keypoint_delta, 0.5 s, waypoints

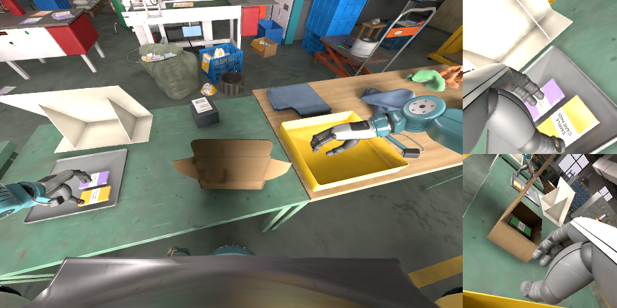R 303 409 307, -26 97 4, -95 -26 18, 35, tips 15 22 124, 21 72 125, 4 72 125. L -515 510 210, -1 100 2, 26 2 -97, 64, tips 15 -7 124, 21 -86 125, 4 -86 126. Base. Head 0 54. Camera 1378, 0 81 58, 100 0 0

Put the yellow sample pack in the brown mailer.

R500500500496499501504501499t500500501i500500501m500500500 L502550500500500500500500500t500500500i500500500m500500500 E499500
